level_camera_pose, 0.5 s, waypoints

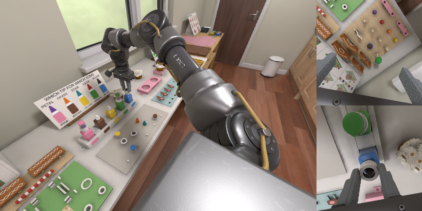R -186 436 633, 0 100 0, -87 0 49, 31. L -490 220 -111, 0 100 -1, 15 -1 -99, 110. Base. Camera 553, 0 67 75, 100 0 0
R453609408500600500413500549031 L378555222500600499515499401110 B500500500

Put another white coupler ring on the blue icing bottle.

R454610408500600500478500598025
